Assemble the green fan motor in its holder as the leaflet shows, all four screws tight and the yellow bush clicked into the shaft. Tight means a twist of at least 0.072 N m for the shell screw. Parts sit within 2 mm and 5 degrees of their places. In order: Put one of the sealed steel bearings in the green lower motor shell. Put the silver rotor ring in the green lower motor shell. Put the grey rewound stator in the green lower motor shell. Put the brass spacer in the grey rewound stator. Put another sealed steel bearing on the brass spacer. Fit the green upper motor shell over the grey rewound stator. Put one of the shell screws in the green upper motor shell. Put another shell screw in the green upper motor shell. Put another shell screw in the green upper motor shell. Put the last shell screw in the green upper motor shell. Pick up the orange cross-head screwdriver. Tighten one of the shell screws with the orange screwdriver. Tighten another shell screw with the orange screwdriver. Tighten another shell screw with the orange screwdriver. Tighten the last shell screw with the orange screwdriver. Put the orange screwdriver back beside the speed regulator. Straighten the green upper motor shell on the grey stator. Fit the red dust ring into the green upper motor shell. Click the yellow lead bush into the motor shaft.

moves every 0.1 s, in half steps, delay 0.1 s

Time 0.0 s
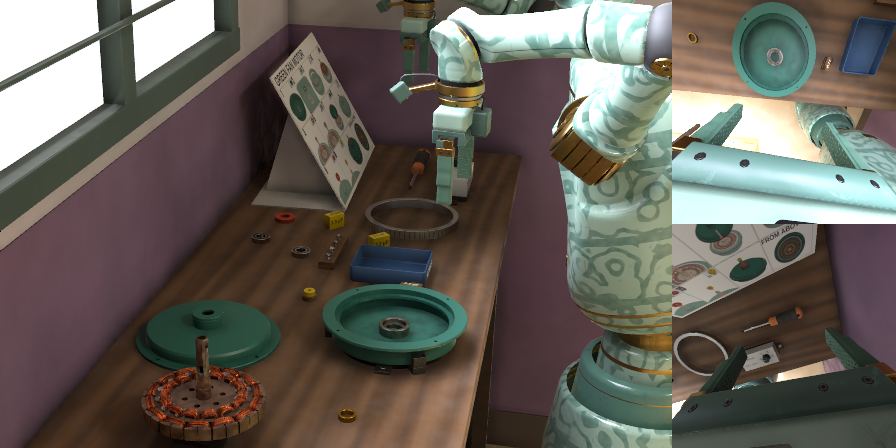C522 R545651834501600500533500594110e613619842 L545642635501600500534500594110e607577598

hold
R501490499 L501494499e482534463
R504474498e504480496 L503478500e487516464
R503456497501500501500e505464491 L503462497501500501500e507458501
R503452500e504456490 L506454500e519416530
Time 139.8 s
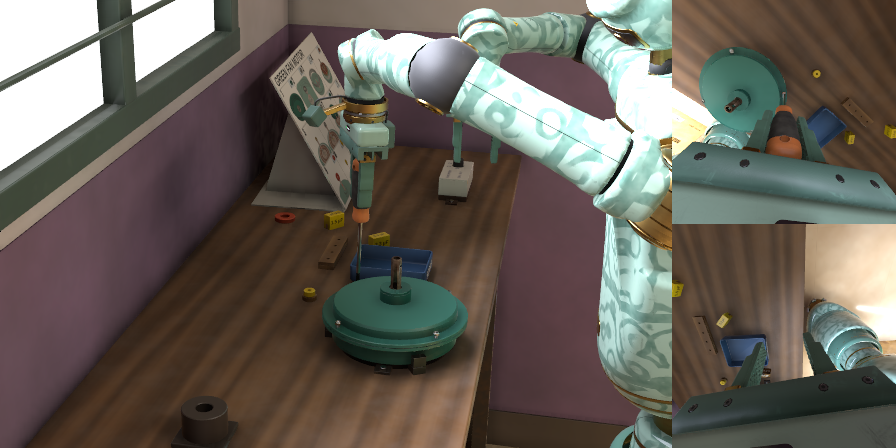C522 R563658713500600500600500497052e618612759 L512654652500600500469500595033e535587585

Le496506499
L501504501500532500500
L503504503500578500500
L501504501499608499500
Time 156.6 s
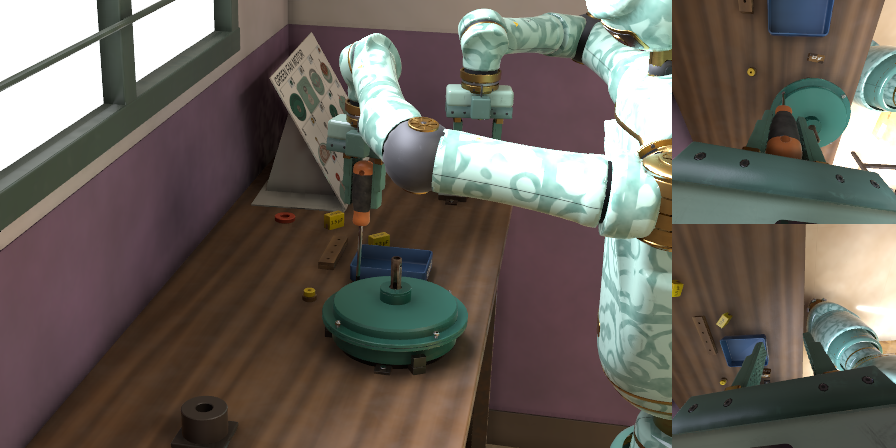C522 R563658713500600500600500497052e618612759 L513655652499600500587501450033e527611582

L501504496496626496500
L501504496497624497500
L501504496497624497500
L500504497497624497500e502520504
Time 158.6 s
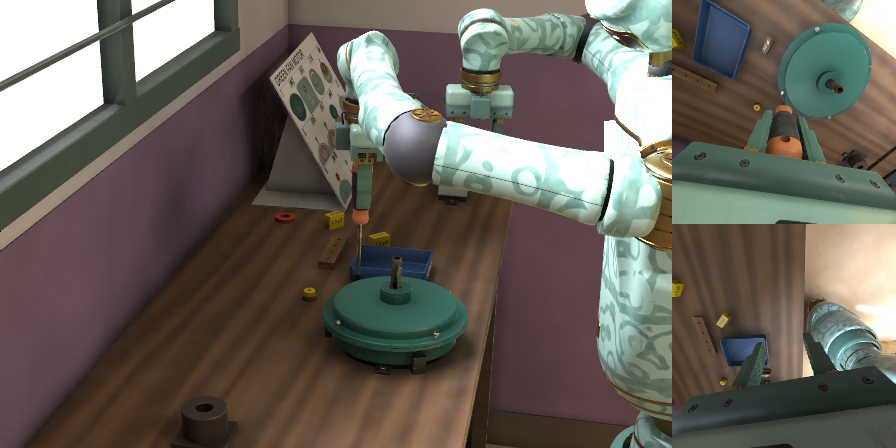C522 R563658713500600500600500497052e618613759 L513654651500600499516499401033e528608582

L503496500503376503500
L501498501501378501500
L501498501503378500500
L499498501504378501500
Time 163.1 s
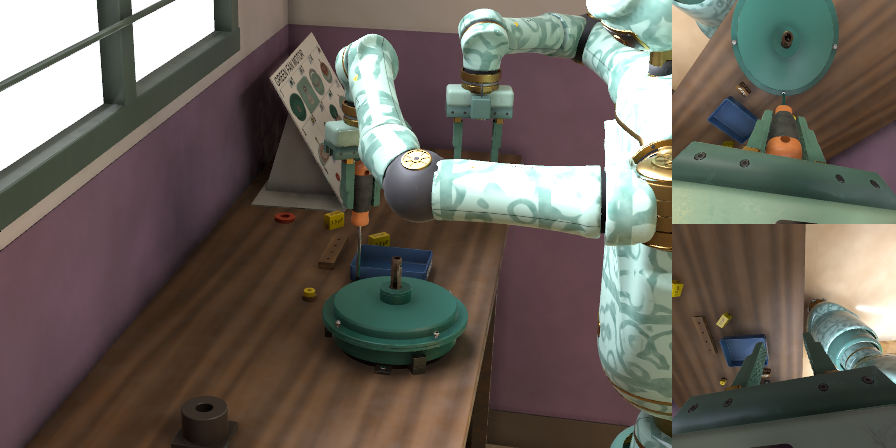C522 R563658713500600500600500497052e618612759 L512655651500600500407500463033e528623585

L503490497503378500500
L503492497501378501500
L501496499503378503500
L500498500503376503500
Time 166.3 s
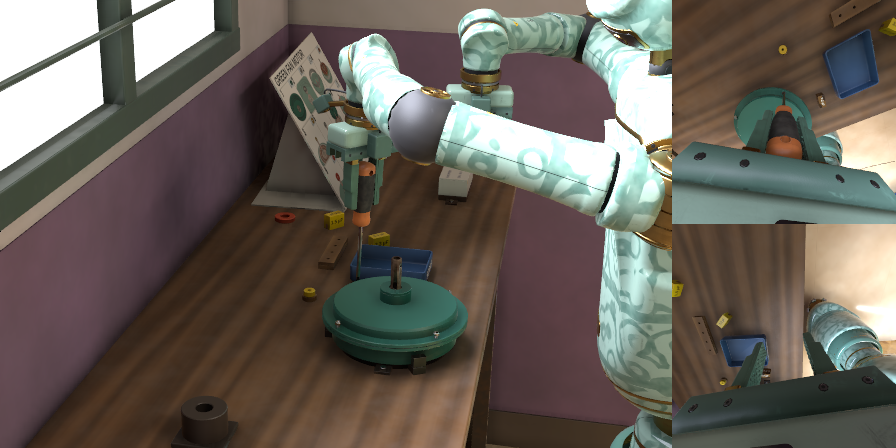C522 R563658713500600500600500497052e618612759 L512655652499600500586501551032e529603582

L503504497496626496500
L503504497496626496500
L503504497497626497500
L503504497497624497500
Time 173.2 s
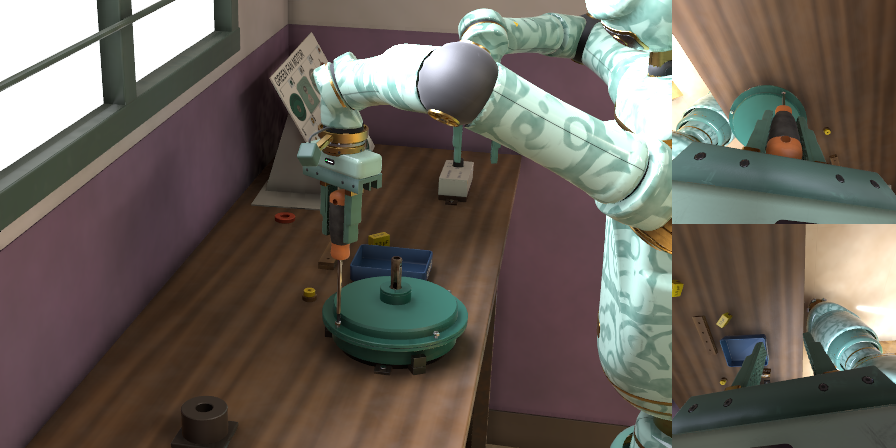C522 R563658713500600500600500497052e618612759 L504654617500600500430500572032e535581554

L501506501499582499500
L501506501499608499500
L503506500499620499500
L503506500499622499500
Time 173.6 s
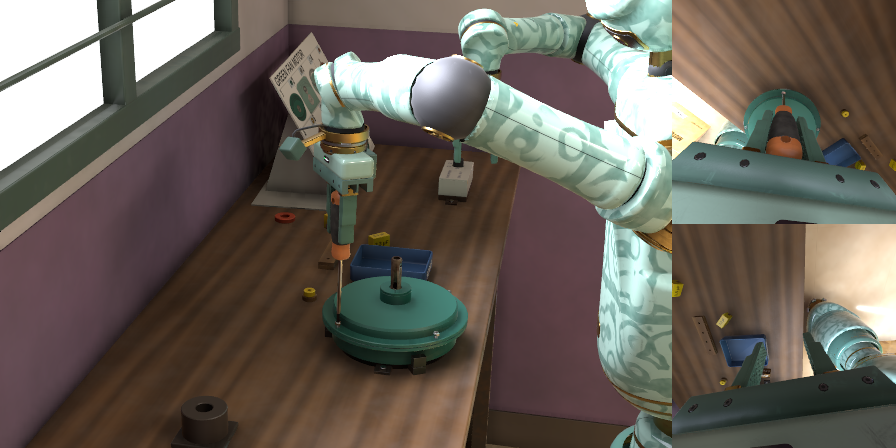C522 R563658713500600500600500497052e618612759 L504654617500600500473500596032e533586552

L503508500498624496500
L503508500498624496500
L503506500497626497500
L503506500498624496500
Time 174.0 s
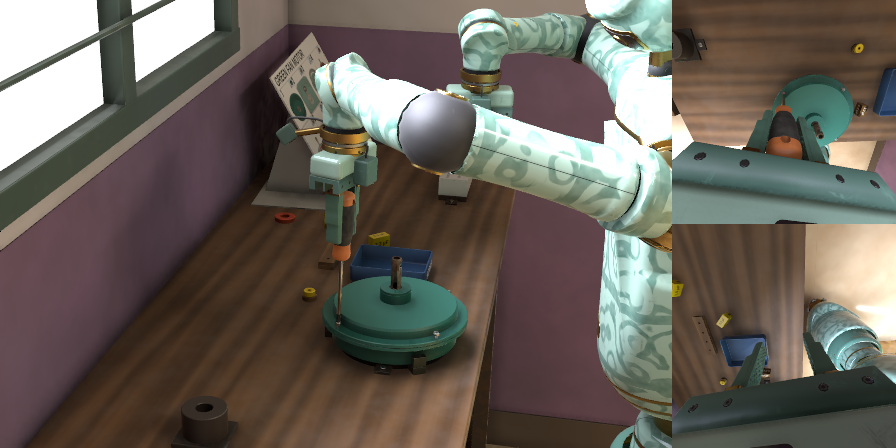C522 R563658713500600500600500497052e618612759 L504654617499600500558500581032e530595550

L501506499498626496500
L503506497498626496500
L504506498500624497500
L503506497497624497500
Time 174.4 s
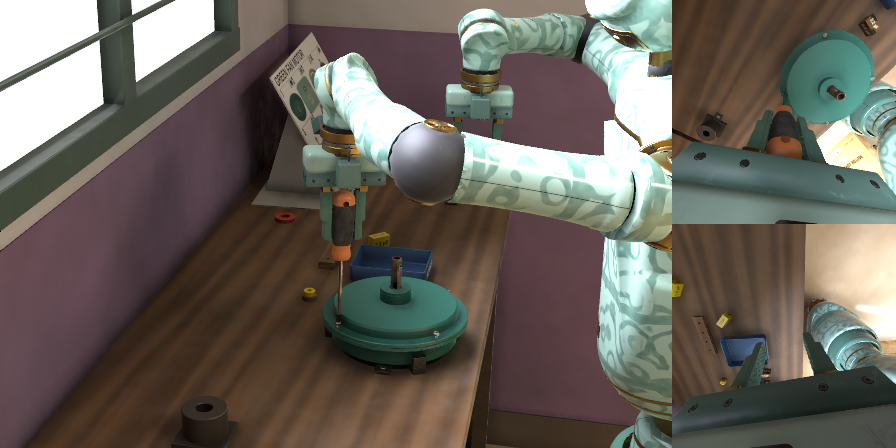C522 R563658713500600500600500497052e618612759 L505654617500600500600500505032e528604549

L503506497497624497500
L500506497497626497500
L500506497498624496500
L500506497497626497500
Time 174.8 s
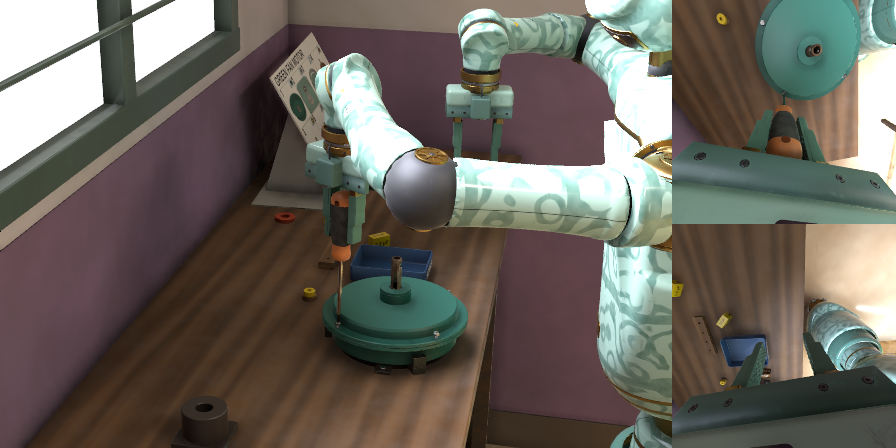C522 R563658713500600500600500497052e618612759 L505654617499600500566500425032e526612549

L501506499499626499500
L500506497499626499500
L499506499497624497500e499530507
L499506499497626497500e500514503
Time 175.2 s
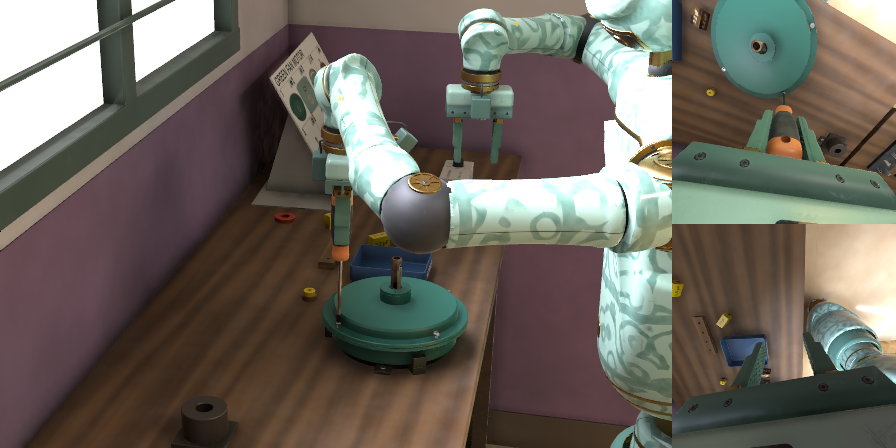C522 R563658713500600500600500497052e618612759 L505654616500600500483500401032e526620551

L499506499499616499500e500508500
L499506499500574500500
L499506499500530500500
hold
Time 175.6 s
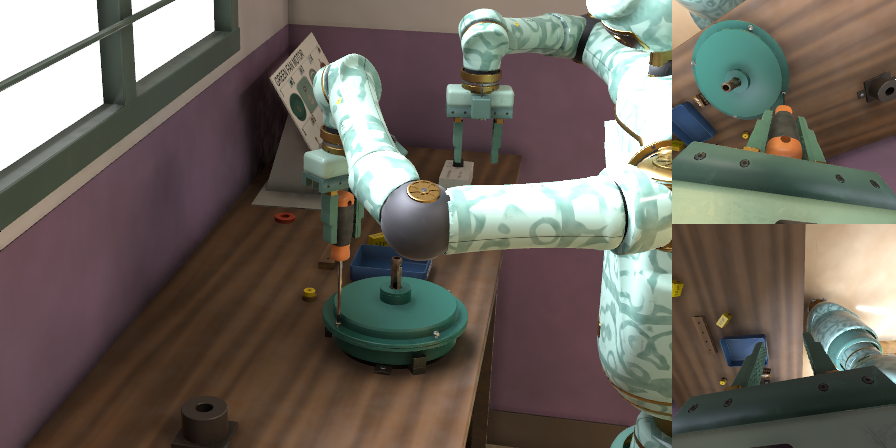C522 R563658713500600500600500497052e618613759 L504654616500600500420499440032e526621551

hold
L500498500501450501500
L501490499503400500500
L501490499503380500500
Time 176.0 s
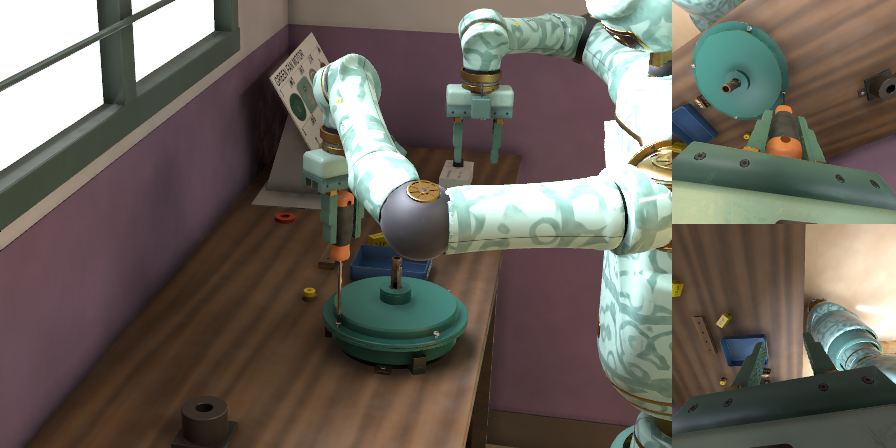C522 R563658713500600500600500497052e618613759 L504654616500600500427500432032e526620551

L503492497501378501500
L503496500501378501500
L503498500501376501500
L503498500501378501500
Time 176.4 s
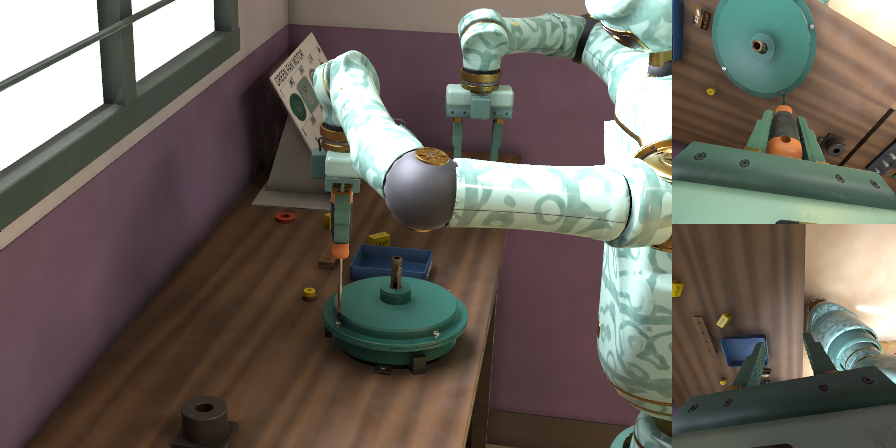C522 R563658713500600500600500497052e618613759 L505653616500600500507500400032e527610549

L503496500503378503500
L501496501503378503500
L501498501501378501500
L501498501501378501500
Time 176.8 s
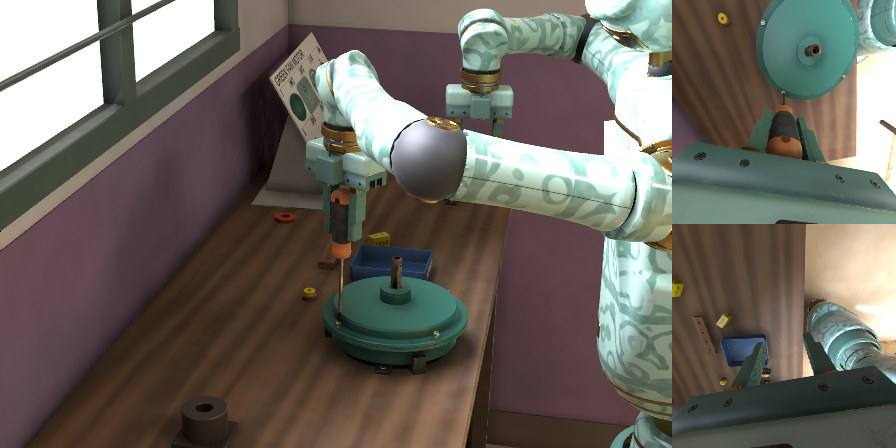C522 R563658713500600500600500497052e618613759 L505653617500600500582500443032e529600548

L499498501501376501500
L499498501503376503500
L500498500503378503500
L500498500504378501500
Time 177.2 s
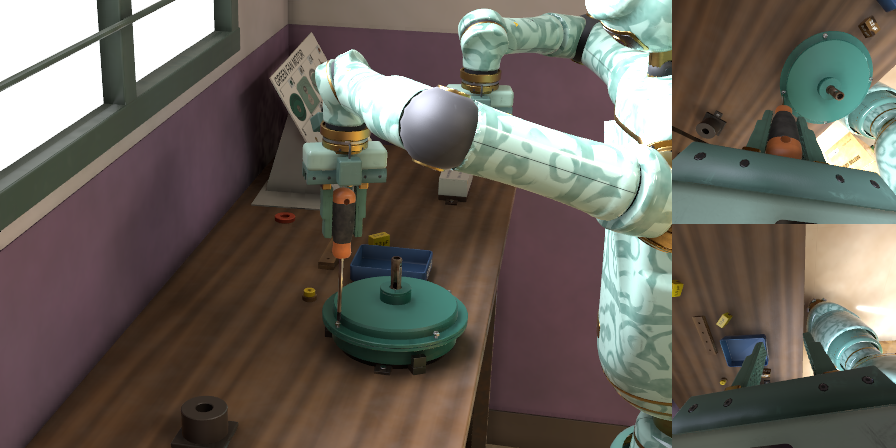C522 R563658713500600500600500497052e618613759 L505653617500600500596500529032e531592550

L499496499503378500500
L499496499501378501500
L499498499501376501500e512472513
L500500500503378503500e503492505
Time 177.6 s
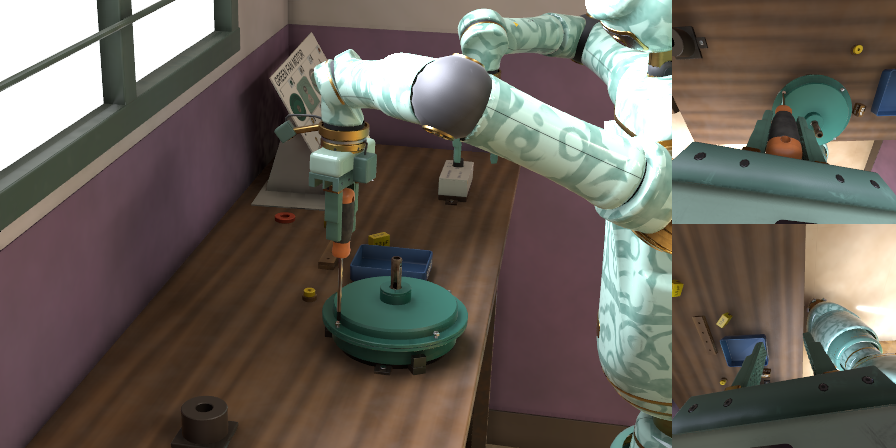C522 R563658713500600500600500497052e618613759 L504653617500600500537500593032e534583553

L499502499503382503500e497506497
L499508499501392501500e497506500
L499510499501408501500e499502501
L500506497501440501500
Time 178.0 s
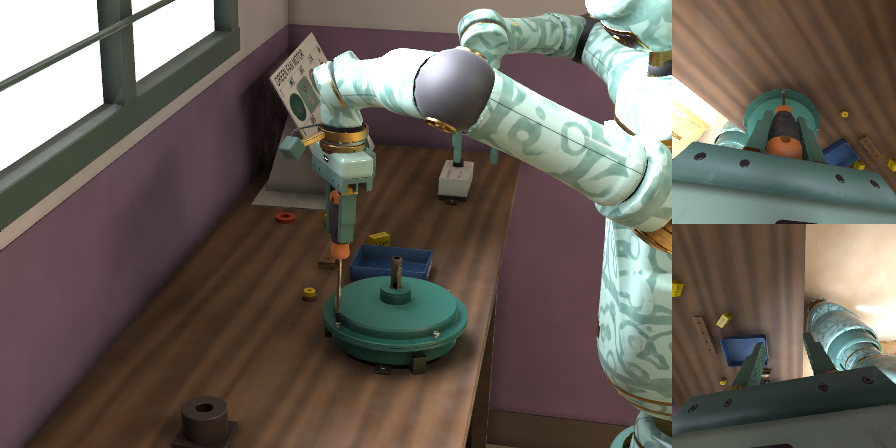C522 R563658713500600500600500497052e618612759 L504654617500600500454500589032e535583554

L500506497500478503500
L500504500499532501500
L501504501497578500500
L501504501499608499500
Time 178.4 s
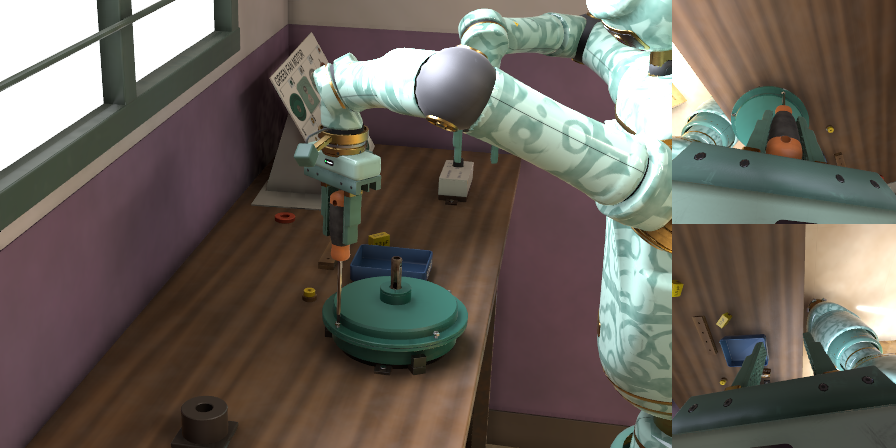C522 R563658713500600500600500497052e618612759 L504654617500600500440500580032e534583554

L501504501499620499500
L503504500500624497500
L503504500500626497500
L503504500499626499500
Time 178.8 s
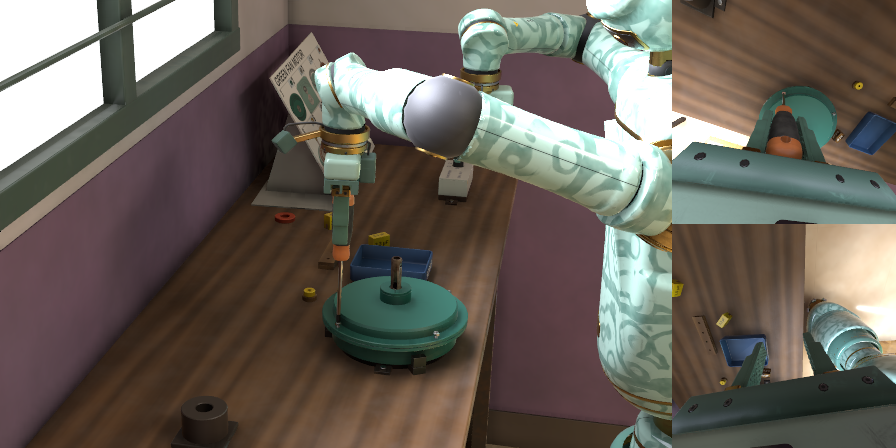C522 R563658713500600500600500497052e618612759 L504654617500600500517500599032e531591551

L504504501497626497500
L504504498497626497500
L504506498498626496500
L503504497498626496500
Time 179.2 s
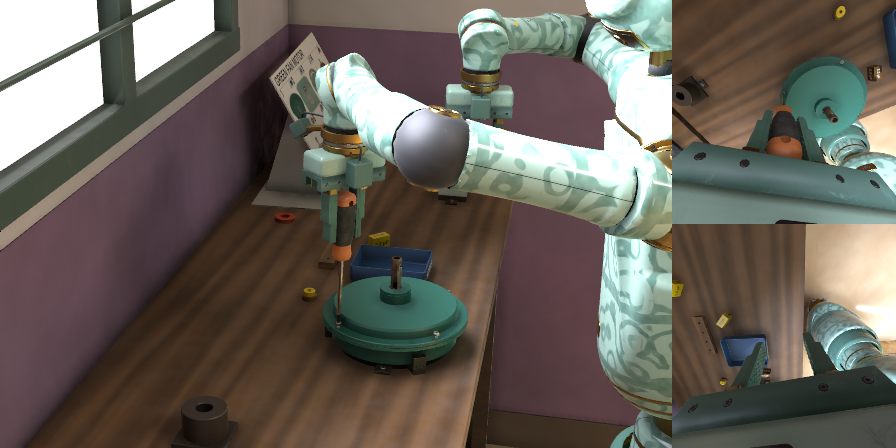C522 R563658713500600500600500497052e618612759 L505654617499600500587501549032e529600549

L504504498498626496500
L503506497497626497500
L503506497497626497500
L501504496497624497500
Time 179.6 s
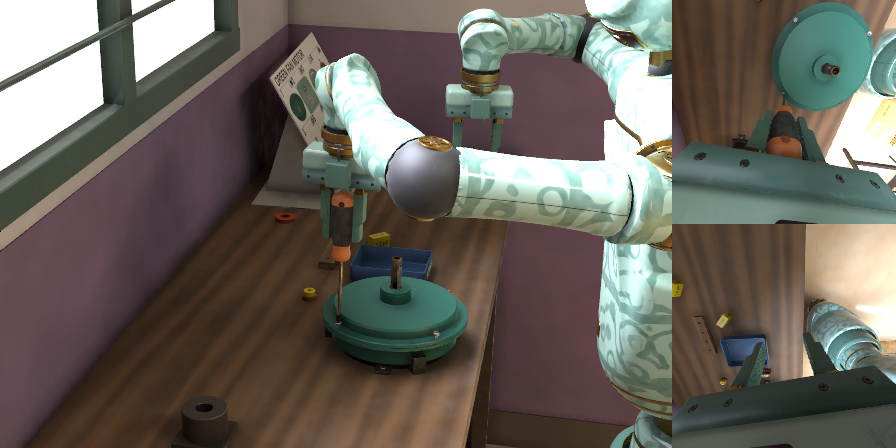C522 R563658713500600500600500497052e618612759 L505654617499600500592501461032e527608549

L500504497497626497500
L500504497497626497500
L501506499497626497500
L500504497497624497500
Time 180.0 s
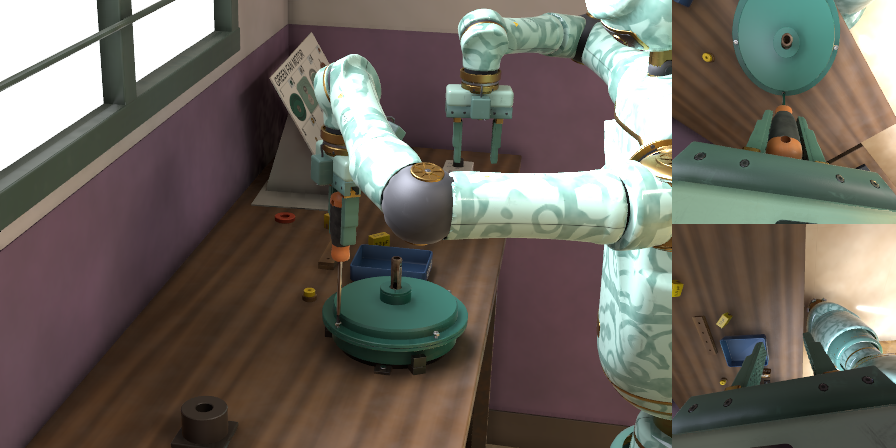C522 R563658713500600500600500497052e618612759 L505654616500600500527500404032e526616550

L499504499497624497500e499526507
L499504499499626499500e499512501
L497506500499618499500e500508500
L497506500500574500500
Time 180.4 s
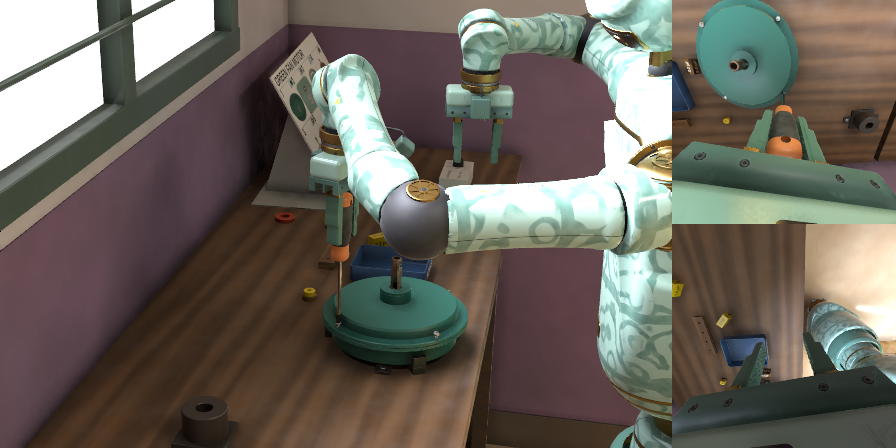C522 R563658713500600500600500497052e618613759 L504654616500600500441500419032e526621551

L500504500500528500500
L500504500
hold
L500504500501494501500
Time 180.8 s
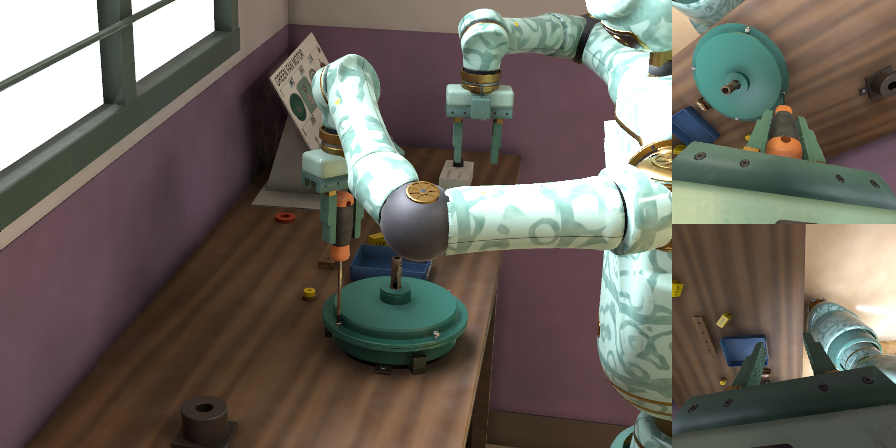C522 R563658713500600500600500497052e618612759 L504654616500600500419500442032e526621552

L501498499501452501500
L501492499501408501500
L501490499501382501500
L503492500501378501500
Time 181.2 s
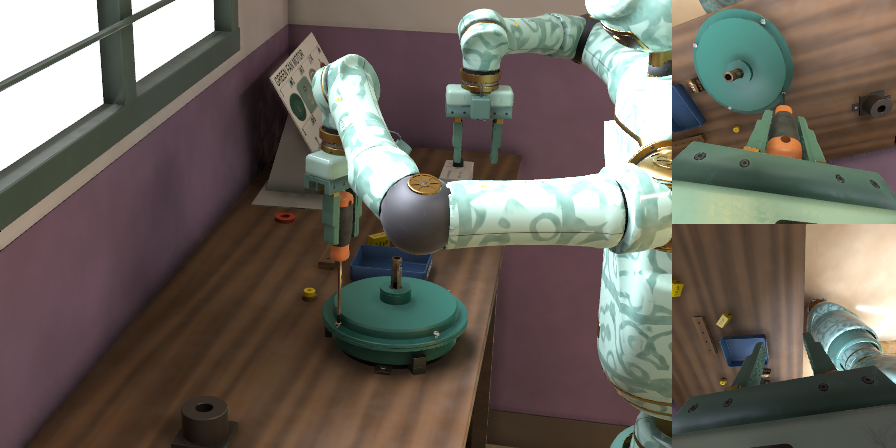C522 R563658713500600500600500497052e618613759 L504654616500600500442500418032e526618550

L503496500503378503500
L503498500503378503500
L503496500501378501500
L503496500501380501500
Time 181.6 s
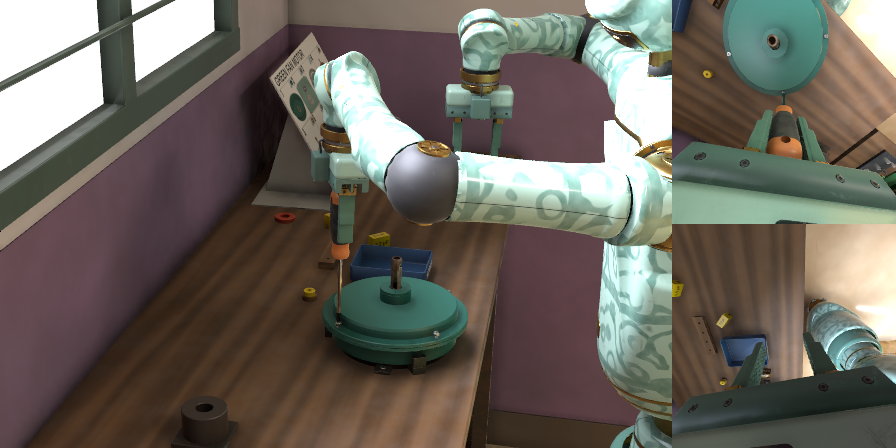C522 R563658713500600500600500497052e618612759 L505654617500600500529500404032e527607549

L501498501501378501500
L501498501503378503500
L500498500503376503500
L500498500503376500500
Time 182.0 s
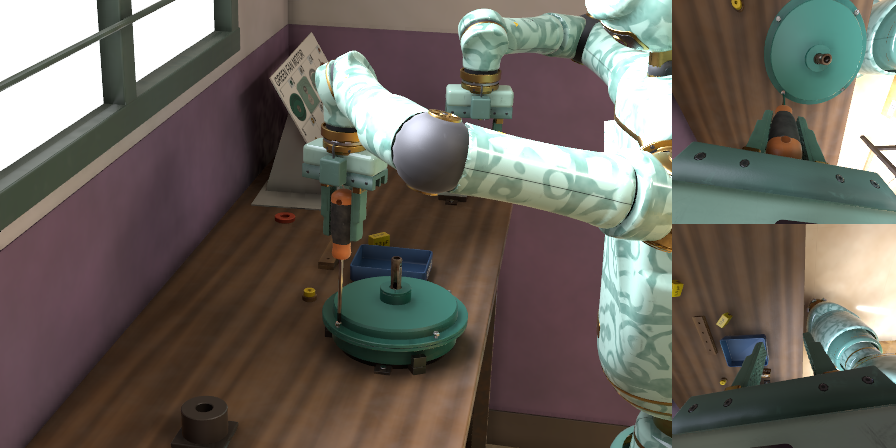C522 R563658713500600500600500497052e618612759 L505653617500600500593500462032e529598549

L500498503503378500500
L499496501503378503500
L500496500503378503500
L499498499501378501500
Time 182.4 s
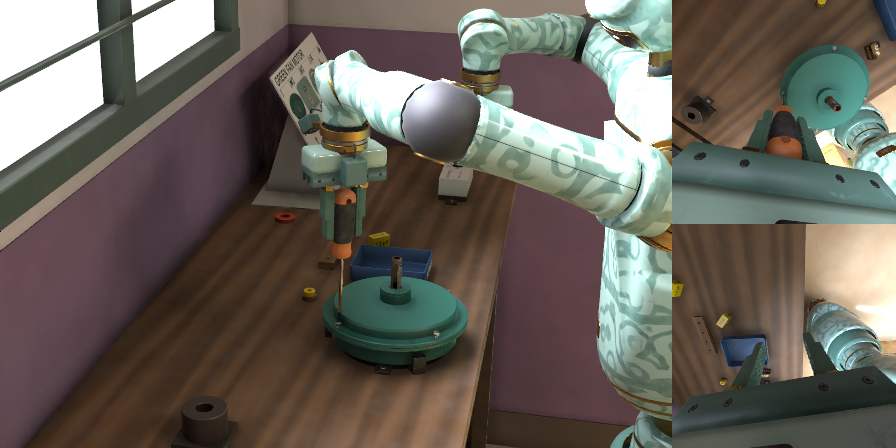C522 R563658713500600500600500497052e618612759 L505653617500600500587500549032e532590551

L499498499501378501500
L497498500503376503500e512474511
L499498499503378503500e504490504
L500502497503382503500e497504500
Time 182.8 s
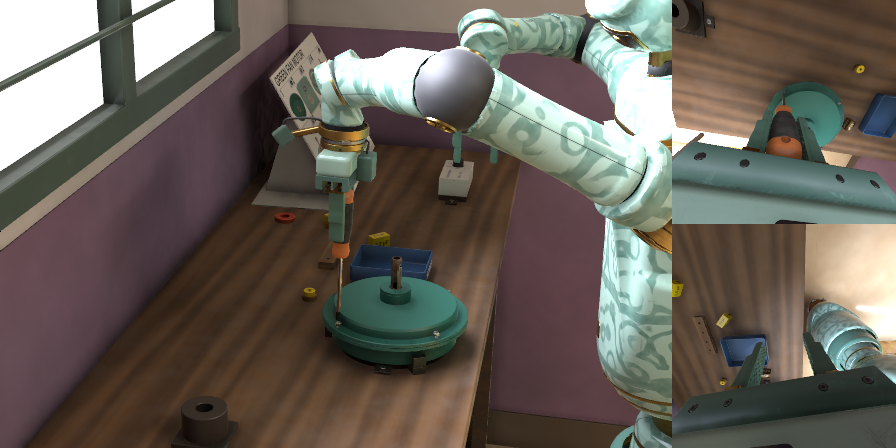C522 R563658713500600500600500497052e618613759 L504653617500600500515500599032e535582554

L500506497501390501500e496508499
L500510497503408500500e496508499
L499508499501442501500
hold
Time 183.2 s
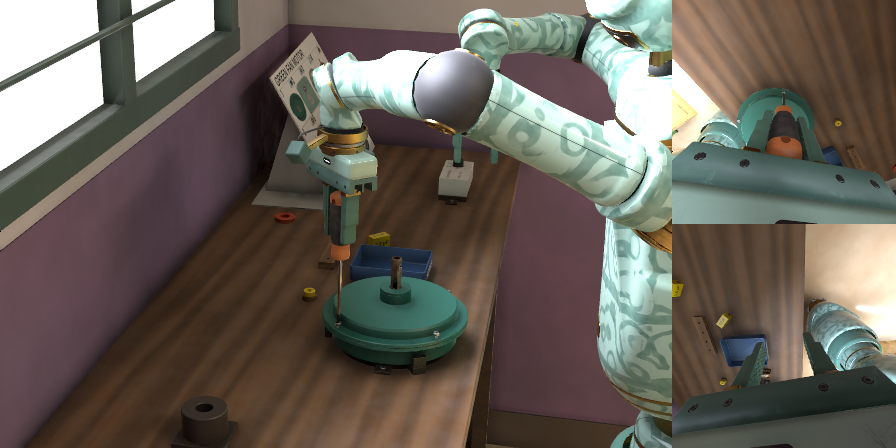C522 R563658713500600500600500497052e618612759 L504654617501600500441500581032e534583554

L500506500499530501500
L500504500499578501500
L501504501500610500500
L501504501499620499500
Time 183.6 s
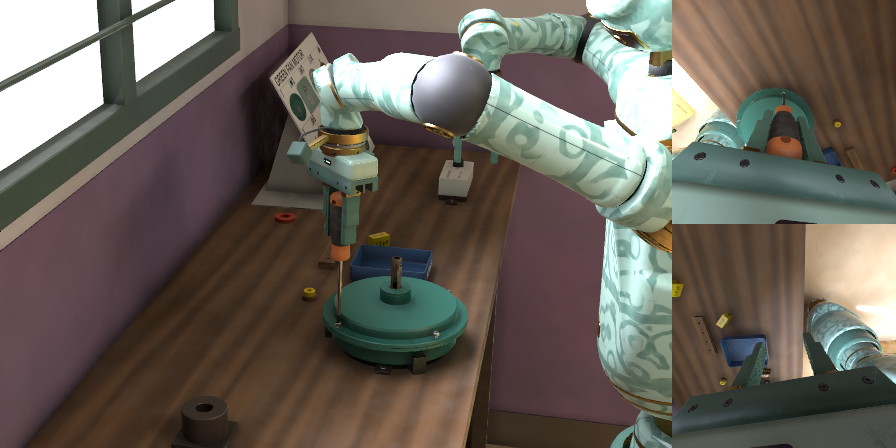C522 R563658713500600500600500497052e618612759 L504655617500600500454500589032e533585553

L501504501499624499500
L503504500499626499500
L504504501500626497500
L503506500498626496500
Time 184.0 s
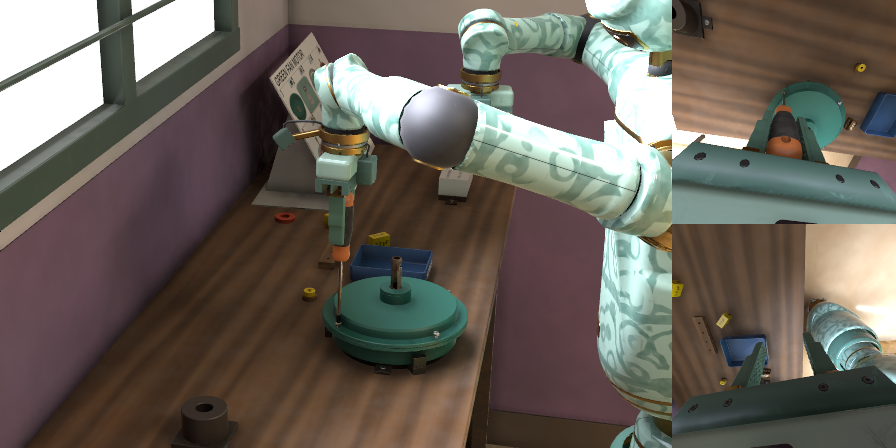C522 R563658713500600500600500497052e618612759 L504655617499600500539500592032e530594550

L503506500498624496500
L504506498500626497500
L504506498499626499500
L504506498497626497500
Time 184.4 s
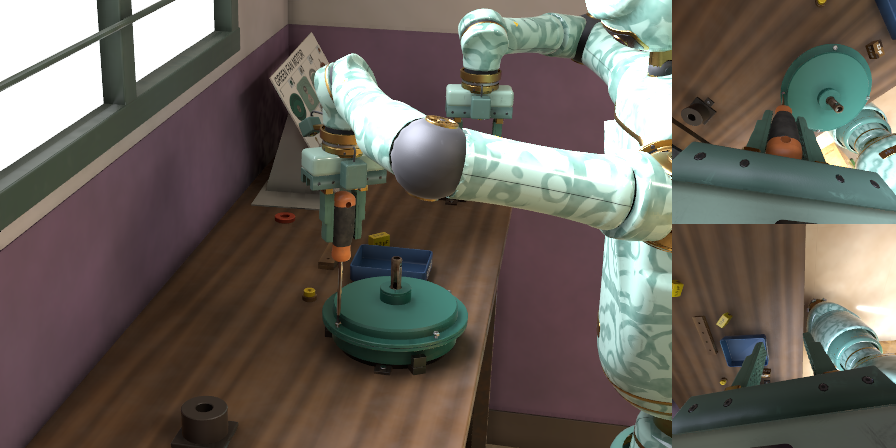C522 R563658713500600500600500497052e618612759 L505655617500600500596500527032e528602549

L503506497497626497500
L503506497498624496500
L503506497498624496500
L501506499497626497500
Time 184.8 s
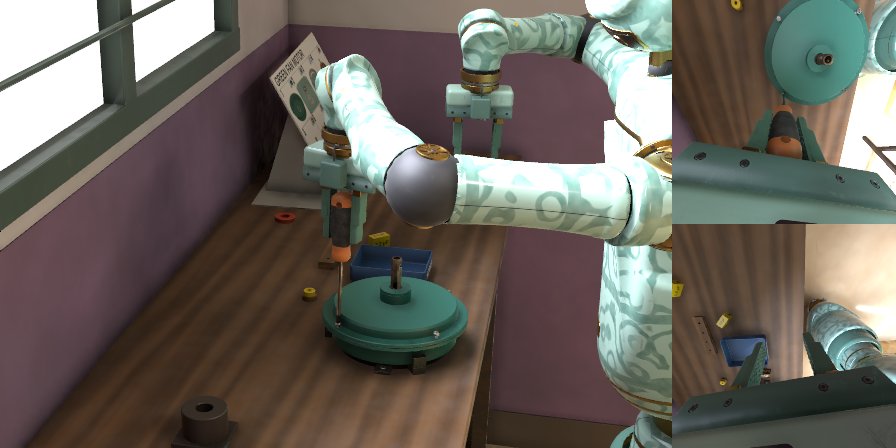C522 R563658713500600500600500497052e618612759 L505655617499600500581501442032e527611549

L501506499497626497500
L500506497497626497500
L499506499497626497500
L499506499497626497500e500524506
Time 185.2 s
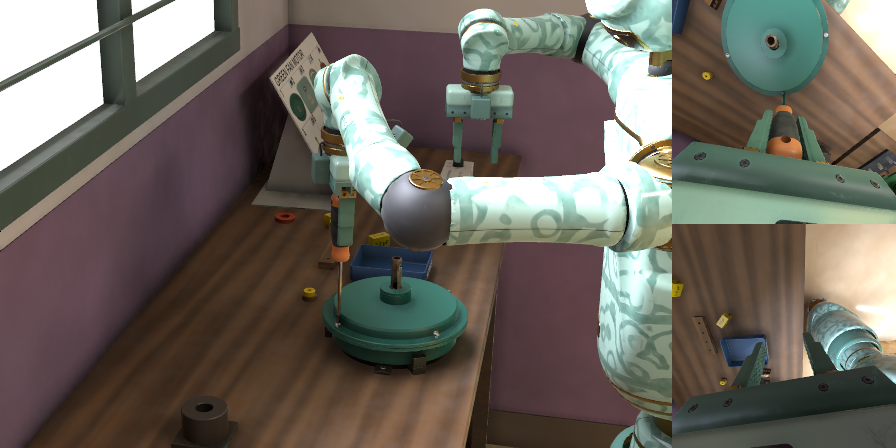C522 R563658713500600500600500497052e618612759 L505655616500600500505500400032e526619550

L499506499499626499500e500508500
L499506499499618499500e500508500
L497506500499574499500
L497506500500528500500
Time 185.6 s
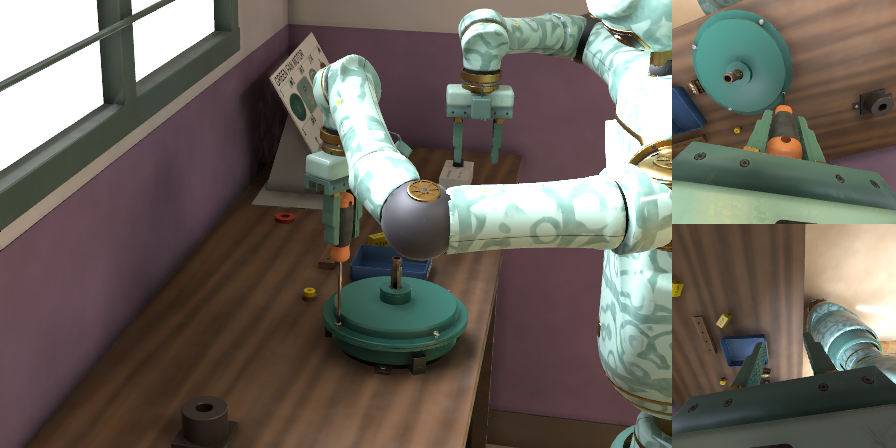C522 R563658713500600500600500497052e618612759 L504655616500600500426500433032e526621551

hold
hold
L500498500501452501500
L501492499501402501500
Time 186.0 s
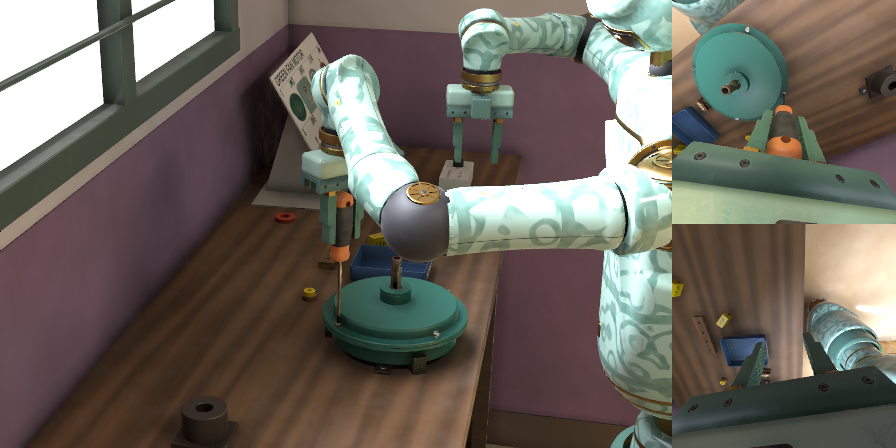C522 R563658713500600500600500497052e618612759 L504655616500600500418500442032e526622552

L503490497503382503500
L504492498503378503500
L503496500501376501500
L500496500501378501500
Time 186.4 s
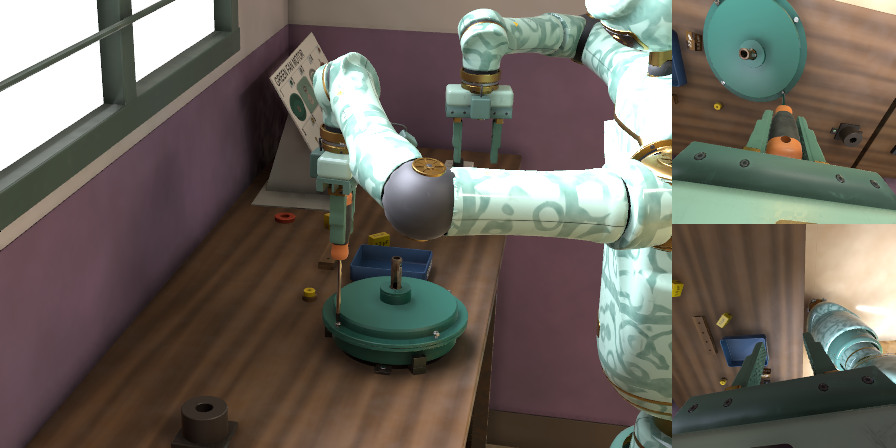C522 R563658713500600500600500497052e618612759 L505654616500600500484500401032e526613549

L501496501501378501500
L503498500501378501500
L503498500501378501500
L501498501503378503500
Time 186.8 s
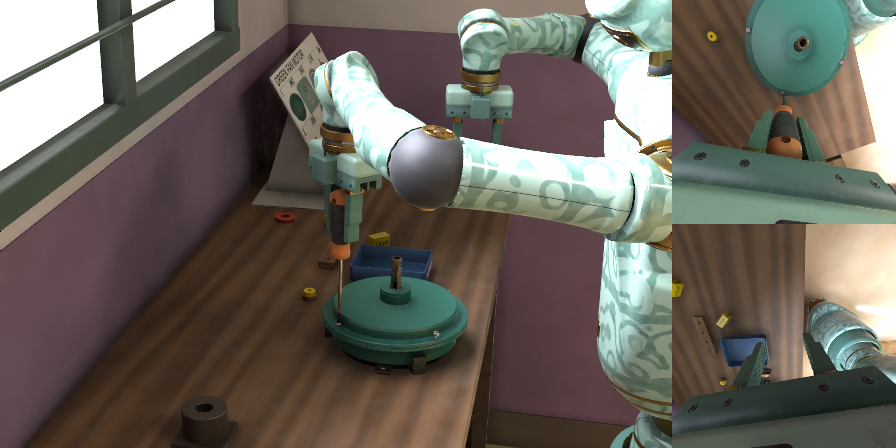C522 R563658713500600500600500497052e618612759 L505654617500600500567500426032e528603549

L501498501503378503500
L501498501503378500500
L501496501503378500500
L499496501501378501500
